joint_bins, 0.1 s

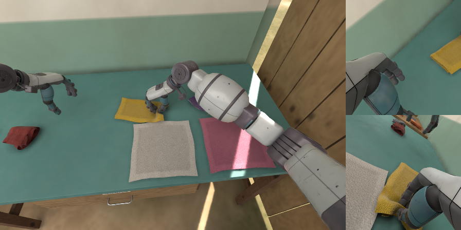R joints 64 25 -49 88 68 -69 -36, 717 11 824, 1 2 -100, 22 98 2, 4, tips 22 48 151, 29 73 153, 6 72 153. L joints 49 61 -27 108 59 -65 12, 698 383 945, 0 -1 -100, -95 30 0, 81, tips 21 -8 153, 29 -109 155, 6 -109 155. Torso joints 493. Base. Head -6 52. Camera 182 -8 1452, 62 -6 -78, -10 -99 0

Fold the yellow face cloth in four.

129 128 128 129 128 127 129 0 128 128 128 128 128 128 128 128 128 128 128 128 128 128 128 128 173 128 128 128 128 128 128 128 128 128 128 128 128 128 128 128
